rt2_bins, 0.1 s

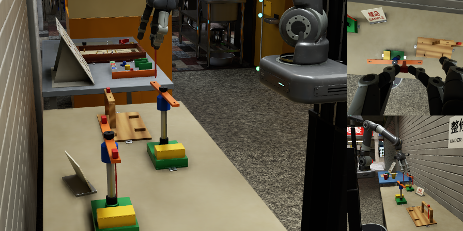R 425 -300 378, 20 -2 -98, -3 -100 1, 17, tips 0 -24 175, 30 95 176, 0 16 178, -30 94 176. Base. Camera 868 1472 714, -26 -92 -31, -96 27 -1

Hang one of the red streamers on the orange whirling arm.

0 127 146 132 128 128 129 252 128 128 128 128 128 128 128 128 128 128 128 128 128 128 128
